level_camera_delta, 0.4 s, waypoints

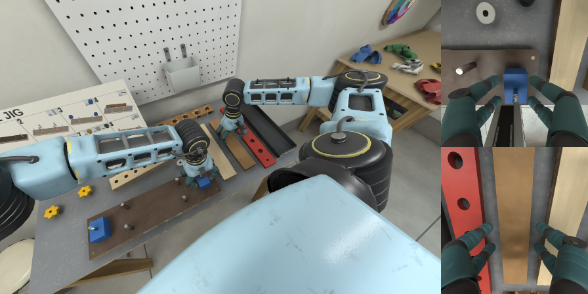R 44 531 418, 0 100 0, -86 0 -51, 63, tips 19 -40 131, 19 40 131, -19 40 131, -19 -39 131. L -67 506 223, 0 100 1, 89 0 46, 42, tips 19 29 131, 19 -29 131, -19 -29 131, -19 29 131. Base. Camera 576, 0 82 57, 100 0 0

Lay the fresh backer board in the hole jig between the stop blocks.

R500505499500500500501t500500500i500500500m500500500r500500500 L434441468500500500501t500500500i500500500m500500500r500500500 B500500500
